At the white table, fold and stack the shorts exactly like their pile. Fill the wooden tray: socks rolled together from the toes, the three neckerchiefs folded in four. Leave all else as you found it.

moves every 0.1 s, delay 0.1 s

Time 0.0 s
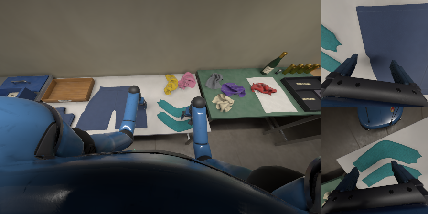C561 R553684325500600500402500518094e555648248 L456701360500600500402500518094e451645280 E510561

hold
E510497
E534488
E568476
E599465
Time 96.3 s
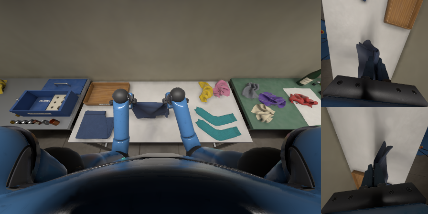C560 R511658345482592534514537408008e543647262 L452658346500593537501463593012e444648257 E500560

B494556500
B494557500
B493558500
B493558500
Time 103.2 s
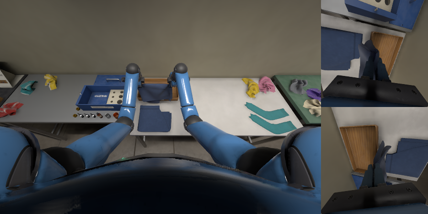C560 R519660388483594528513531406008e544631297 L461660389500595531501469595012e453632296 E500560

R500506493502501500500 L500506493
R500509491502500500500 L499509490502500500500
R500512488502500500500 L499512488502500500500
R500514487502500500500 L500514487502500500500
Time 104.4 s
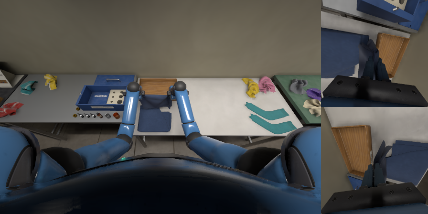C560 R519678373483591538513540409008e547644274 L461678374500591541501459591012e450645272 E500560

R500515483505500500500 L499514483505500500500
R500515483505500500500 L500515483505500500500
R500515483505501500500 L500516483504500500500
R500515483505501500500 L500515483504500500500
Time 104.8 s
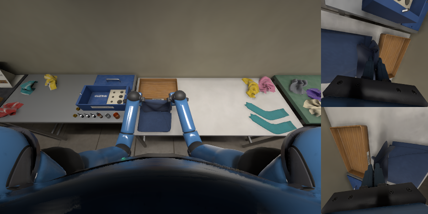C560 R519684366483588545513547413008e549647262 L461684367501588547501453588012e449648260 E500560

R500515483505500500500 L500515483505500500500
R500514485504500500500 L500514484505500500500
R500509490 L500509490
R500503497501500500500
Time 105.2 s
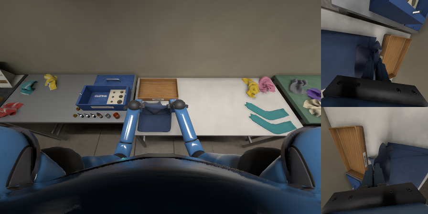C560 R519691359483585550513552416008e551649254 L461691360501585553501447585012e448649250 E500560

hold
R500500501
hold
hold
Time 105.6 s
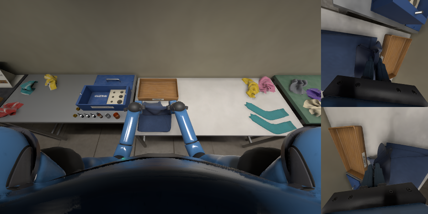C561 R519691359483585550513552416008e551649253 L461691359501585553501447585012e448649250 E500560

hold
R500498499
hold
R500500500
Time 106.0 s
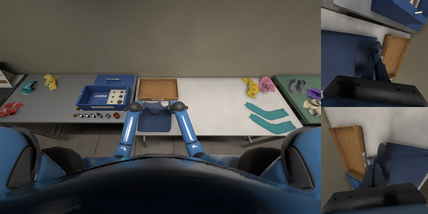C560 R519691359483585550513552416008e551649253 L461691360501585553501447585012e448649250 E500560

hold
hold
hold
hold
R500501498502500500500 L499501497502500500500
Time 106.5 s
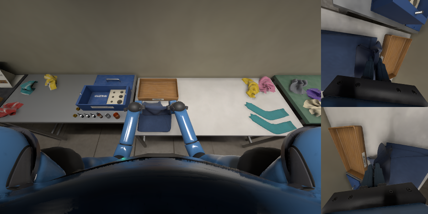C560 R519691359483585550513552416008e551649253 L461691360501585553501447585012e448649250 E500560

R500503495505500500500 L499503495505500500500
R500506491506500500500 L500506492506500500500
R500509488505500500500 L500508489505500500500
R499511486505500500500 L499511486505500500500
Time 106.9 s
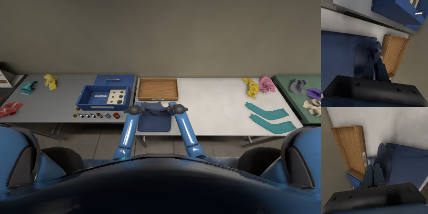C560 R519693356483582555513558419008e553649247 L461693357501582558501442582012e447650243 E500560

R499513484505500500500 L499513484505500500500
R499515483505500500500 L499514483505500500500
R499516482505500500500 L499515482505500500500
R499516482505500500500 L499516482506500500500
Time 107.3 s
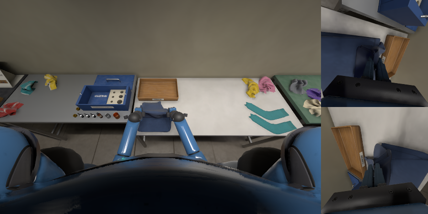C560 R518699349483577561513563424008e556649238 L460699350501577564501436577012e445649233 E500560

R499516482505500500500 L499516482506500500500
R499515483506500500500 L499515483505500500500
R500513485506500500500 L500514485505500500500
R500513486505500500500 L500513486505500501500
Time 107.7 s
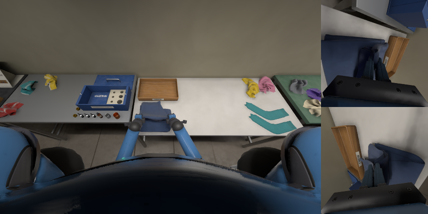C560 R518706342483572567513569429008e560649230 L460706343501572570501430572012e442648225 E500560

R500513487505500500500 L500513486505500500500
R500513487505500500500 L499513487505500500500
R500514487505500500500 L499514488505500500500
R500513488505500500500 L500512488505500500500
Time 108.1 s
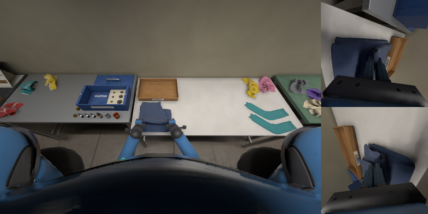C560 R518712336483567572513574434007e563648226 L460712337500566575501425566012e440646220 E500560

R500512489505500500500 L499511488505500500500
R500510489506500500500 L499511489505500500500
R500509490505500500500 L500509491505500500500
R500507491504500500500 L500507491504500500500
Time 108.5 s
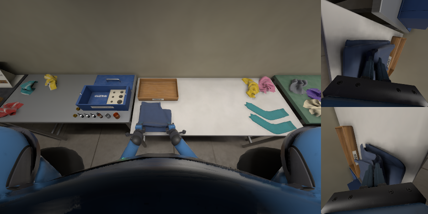C560 R518717331483561578514579441007e566647225 L460717332501560580501420560012e438645217 E500560

R500506492503500500500 L500506491503500500500
R500506492502500500500 L500506492503500500500
R500505493502500500500 L500505493
R500504494503500500500 L499504493502500500500
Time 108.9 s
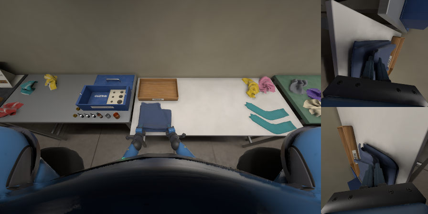C560 R518720328483558580513582444007e568647224 L460720329501556583501417556012e437645216 E500560

R500503494 L500504494502500500500
R500502495502500500500 L500503496502500500500
R500502497502500500500 L500501497502500500500
hold
